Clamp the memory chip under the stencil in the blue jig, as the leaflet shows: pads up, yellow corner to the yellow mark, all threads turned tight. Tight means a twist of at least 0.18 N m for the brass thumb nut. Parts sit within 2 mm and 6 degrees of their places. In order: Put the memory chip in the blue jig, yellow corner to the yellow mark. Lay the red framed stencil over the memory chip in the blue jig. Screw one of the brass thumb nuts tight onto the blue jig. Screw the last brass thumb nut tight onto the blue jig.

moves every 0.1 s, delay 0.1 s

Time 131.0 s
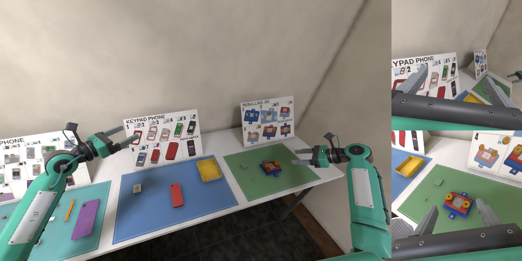C539 R622639368438560550563500578075e620638261 L432591359563508577577487438110e370635243

R499499500500500500500
hold
hold
hold
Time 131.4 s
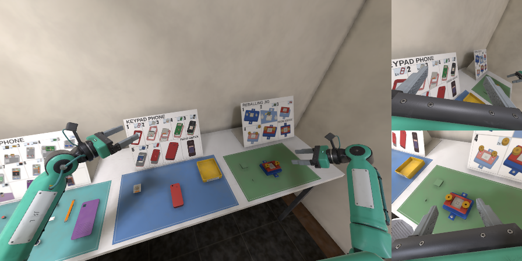C539 R622639368438560550563500578075e620638261 L432591359563508577577486438110e370635243

hold
hold
hold
hold
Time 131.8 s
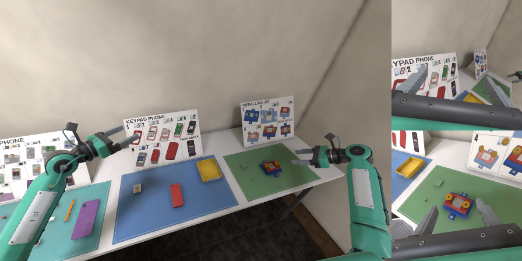C539 R622639368438560550563500578075e620638261 L432591359563508577577486438110e370635243

hold
hold
hold
hold
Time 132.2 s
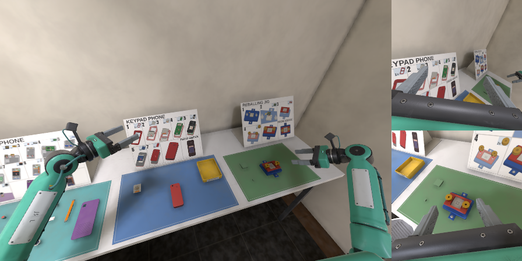C539 R622639368438560550563500578075e620638261 L432591359563508577577486438110e370635243

done
